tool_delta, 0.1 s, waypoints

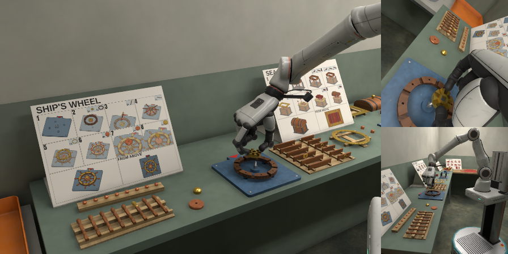R 202 530 1045, 0 100 0, -91 0 -41, 22, tips 24 36 156, 25 95 157, 9 64 89, -14 61 79, -31 59 72. Base. Camera 603, 0 38 92, 100 1 0

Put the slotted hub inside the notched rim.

R507496516501502493484t501515494i502485494m500500500r500500500l501500500 B500500500
